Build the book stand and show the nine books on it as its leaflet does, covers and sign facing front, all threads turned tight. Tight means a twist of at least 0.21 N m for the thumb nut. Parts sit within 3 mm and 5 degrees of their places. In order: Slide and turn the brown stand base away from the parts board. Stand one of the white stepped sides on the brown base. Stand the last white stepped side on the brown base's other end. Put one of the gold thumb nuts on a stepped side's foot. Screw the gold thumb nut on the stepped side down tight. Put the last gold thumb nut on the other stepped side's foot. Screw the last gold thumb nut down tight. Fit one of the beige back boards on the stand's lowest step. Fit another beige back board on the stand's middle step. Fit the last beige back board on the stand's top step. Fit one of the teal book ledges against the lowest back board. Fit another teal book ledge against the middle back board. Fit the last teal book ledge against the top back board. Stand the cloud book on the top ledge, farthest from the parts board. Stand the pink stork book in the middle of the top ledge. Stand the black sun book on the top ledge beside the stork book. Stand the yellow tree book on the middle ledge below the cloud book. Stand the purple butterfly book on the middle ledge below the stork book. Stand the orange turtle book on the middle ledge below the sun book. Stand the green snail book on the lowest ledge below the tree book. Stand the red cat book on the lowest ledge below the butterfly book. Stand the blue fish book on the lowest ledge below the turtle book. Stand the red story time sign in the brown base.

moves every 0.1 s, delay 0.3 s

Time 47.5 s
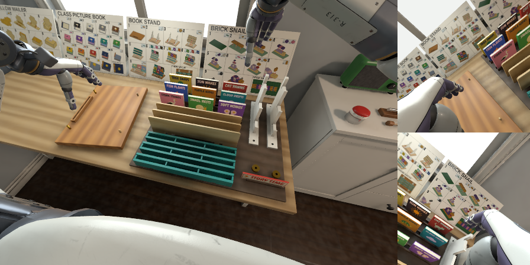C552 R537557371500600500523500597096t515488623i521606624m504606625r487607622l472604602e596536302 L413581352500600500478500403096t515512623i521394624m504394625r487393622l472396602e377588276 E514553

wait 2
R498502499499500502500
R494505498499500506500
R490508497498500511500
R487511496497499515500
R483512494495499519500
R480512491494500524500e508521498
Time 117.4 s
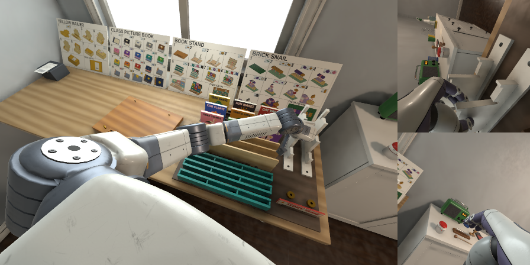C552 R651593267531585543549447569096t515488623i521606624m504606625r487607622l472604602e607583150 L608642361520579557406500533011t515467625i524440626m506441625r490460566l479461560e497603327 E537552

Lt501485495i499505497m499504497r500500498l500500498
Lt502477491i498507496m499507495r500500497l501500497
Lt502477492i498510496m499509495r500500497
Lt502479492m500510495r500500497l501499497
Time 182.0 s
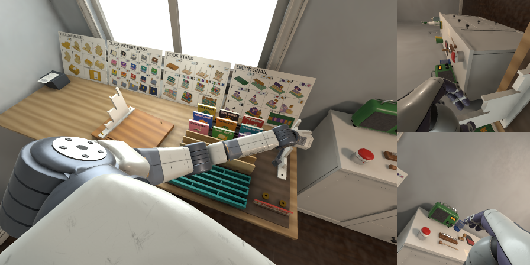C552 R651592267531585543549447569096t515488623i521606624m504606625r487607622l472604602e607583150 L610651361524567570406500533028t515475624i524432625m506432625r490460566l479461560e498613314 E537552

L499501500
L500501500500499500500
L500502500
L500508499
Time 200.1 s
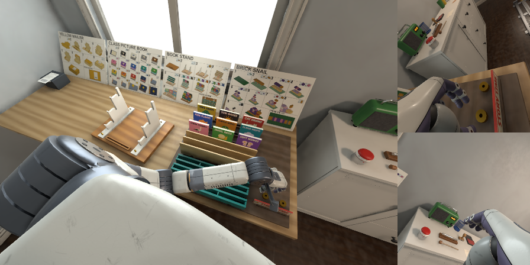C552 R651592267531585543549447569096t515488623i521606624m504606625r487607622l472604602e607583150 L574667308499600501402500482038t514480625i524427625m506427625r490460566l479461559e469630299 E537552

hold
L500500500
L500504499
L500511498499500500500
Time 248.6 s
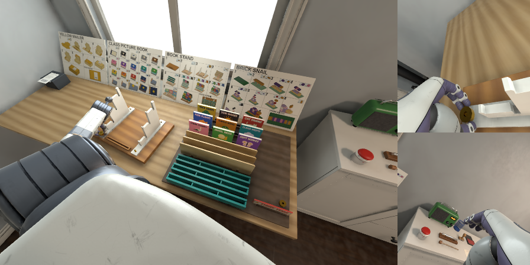C552 R651593267531585543549447569096t515488623i521606624m504606625r487607622l472604602e607583150 L366675385500600500600500504027t516476625i524434625m507433625r490459557l478459552e404604306 E537552

L498500499500543500500t502487497i499505499m499505498r500500497
L498500499500555500500t500487496r500500497l501500498
L498500499499560500500r500500497l500500498
L499500499499562499500l500500498e464472463
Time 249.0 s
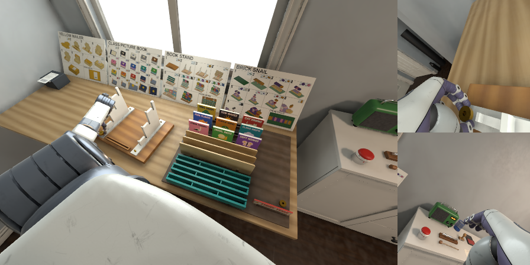C552 R651592267531585543549447569096t515488623i521606624m504606625r487607622l472604602e607583150 L367674385500600500598500520021t515471624i523436625m506435624r490460563l479461557e407603311 E537552

L498500499500562499500t498487496r500500497l500500498
L498500500501550499500l500499498
L498500500501535500500t497487496r499499498l500499498
L498500500500526500500i500505498
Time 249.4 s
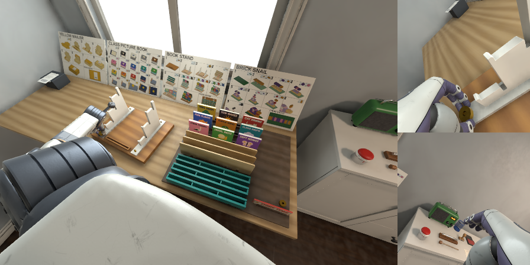C552 R651592267531585543549447569096t515488623i521606624m504606625r487607622l472604602e607583150 L367675385500600498584499446020t516471624i523436625m506436624r491460560l479460554e393597294 E537552

L498500500500523500500
L498500500500522500500r500499499l500499499
L498500500500518500500t498491498i499503499m500503499e498492505
L497500500501508500500t500498500i500501500m500501500l500501500
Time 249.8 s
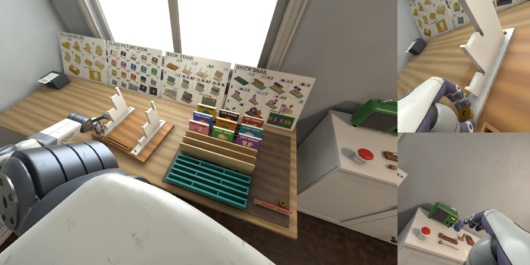C552 R651593267531585543549447569096t515488623i521606624m504606625r487607622l472604602e607583150 L367675385500600499544499410020t516470624i523436625m506435624r490459557l479459552e386587292 E537552

L498500500501496500500t500501500i500499500m500499500r500501501l500501501
L498500500500486500500t500502500i500498500m500498500
L499501500500479500500
L499500501500476500500
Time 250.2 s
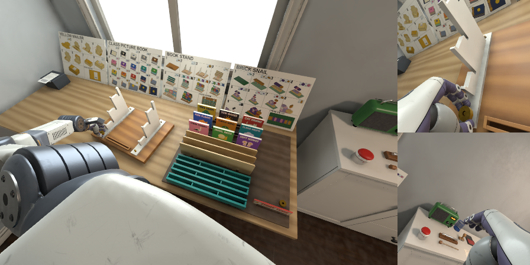C552 R651592267531585543549447569096t515488623i521606624m504606625r487607622l472604602e607583150 L367675385500600499523499403021t515471624i524436624m506435624r490459557l478459551e384583294 E537552

L499500500500475501500
L499500501500469501500
L500500501500457501500
L500500501500446501500
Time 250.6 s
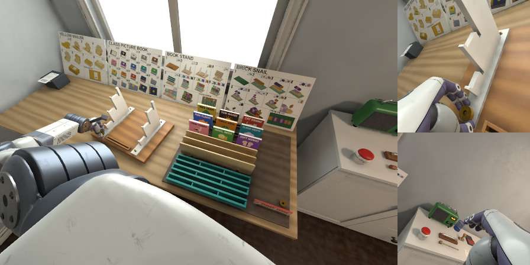C552 R651592267531585543549447569096t515488623i521606624m504606625r487607622l472604602e607583150 L367675385500600499546499411025t515473624i524434625m506433625r490460558l478459552e386586292 E537552

L501500501500440501500
L501500502500440501500t501498499
L500500501500442501500
L500500501500448501500t501498499
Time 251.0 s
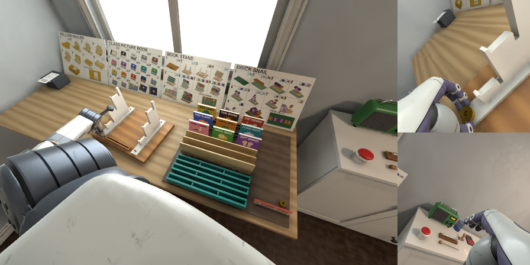C552 R651592267531585543549447569096t515488623i521606624m504606625r487607622l472604602e607583150 L366675385500600499586499449026t514474624i524434624m506433625r490460558l478459552e394598294 E537552

L500500500499467501500t502497500e524492539
Lt504495500
Lt504497500i500499500r500500508l501501507
Lt504499501i500498501m501498501r500500505l501501504
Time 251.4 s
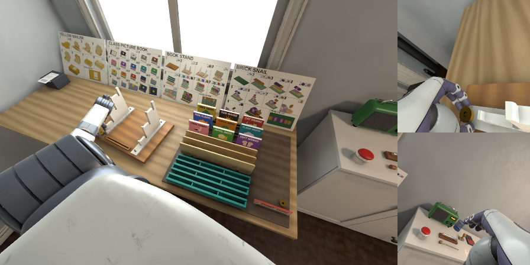C552 R651592267531585543549447569096t515488623i521606624m504606625r487607622l472604602e607583150 L366675385500600500597500525028t512476624i524433625m506433624r490460558l478459552e408604312 E537552

L498500501t504499500m501499501r500500506l501501506
L498501501501500499500t503499500i500503500m500504500r500500503
Li500505500m500505500l500500502
L498502502m500505500
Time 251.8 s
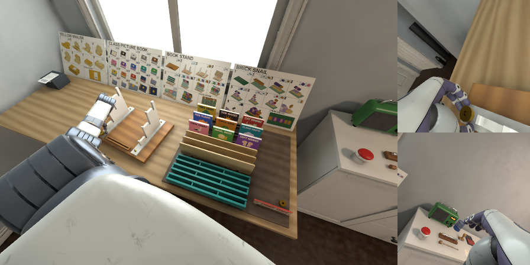C552 R651592267531585543549447569096t515488623i521606624m504606625r487607622l472604602e607583150 L367675385499600499593501536029t512477624i524433625m506433625r490460563l479461557e411602317 E537552

L498502502501500499500i500504500m500505500
Li500505500m500505500
Li500505500m500501500
L500502502500505499500i500505500m500499500
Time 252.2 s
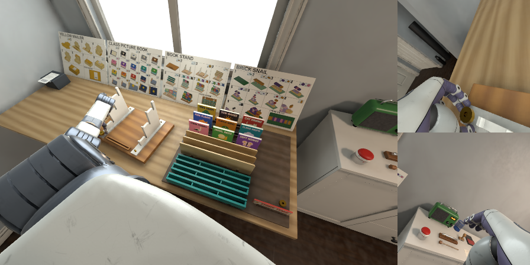C552 R651592267531585543549447569096t515488623i521606624m504606625r487607622l472604602e607583150 L366675385500600500593500536027t512478625i524436625m506437625r490460566l479461560e410602317 E537552

L500502501500513499500i500506500
L501502500500519499500t501491499i499504499m500506498
L501503500500521499500t501478494i498509496m499511495r500500497l500500498
L501503500500521499500t502467488i497514493m499515493l501500497
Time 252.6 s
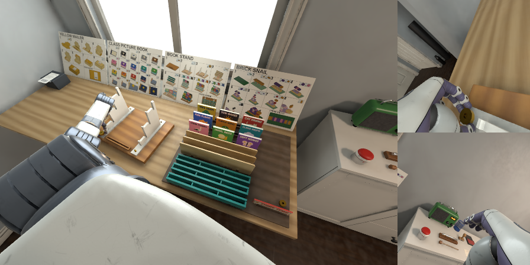C552 R651592267531585543549447569096t515488623i521606624m504606625r487607622l472604602e607583150 L366675385500600500594500535023t514477624i524440626m506438626r490460566l479461560e410602317 E537552

L501502500500521500500t502466487i497516493m499515493r500500497
L500502500500521500500t501467487i497517493m499516493r500500497l501499497
L500502499500521500500r500500497
L500502499500521499500m500517492r500500497l500500498
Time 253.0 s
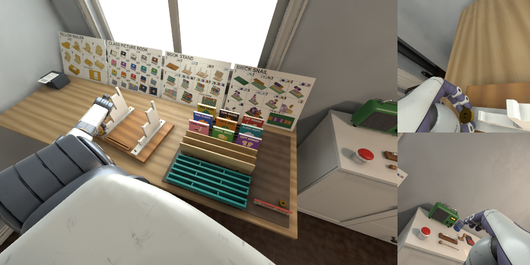C552 R651592267531585543549447569096t515488623i521606624m504606625r487607622l472604602e607583150 L366675385500600500600500510018t516474624i524441625m506440625r490460564l479461558e404603308 E537552

L500502499500521499500r500500497l500500498
L500502499500521499500
L500502499500521500500t500467487r500499498l500499498
L500502499500521500500
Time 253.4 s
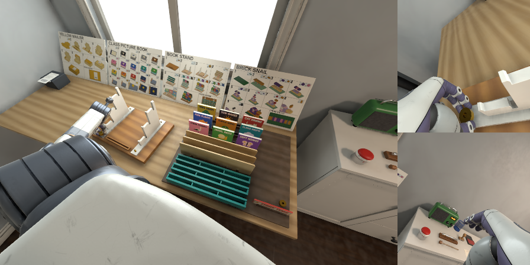C552 R651592267531585543549447569096t515488623i521606624m504606625r487607622l472604602e607583150 L366675385500600501598500483018t516473624i524441625m506440625r490460560l479460555e399602301 E537552

L500502499500521500500
L500502499500521500500r499499499l500499499
L500502498500521500500
L499502498500521500500e488486492
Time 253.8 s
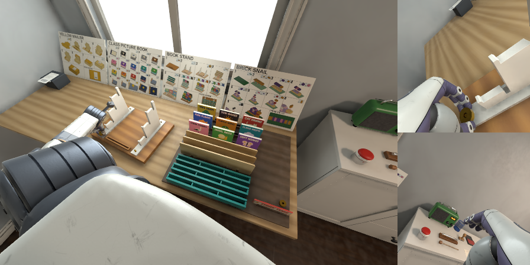C552 R651592267531585543549447569096t515488623i521606624m504606625r487607622l472604602e607583150 L366675386500600501590500456018t516474624i524442625m508440625r490459558l479459552e395599295 E537552

L499502498500521500500r500499499
L499502498499521500500
L499502498499521499500
L499502498500521499500
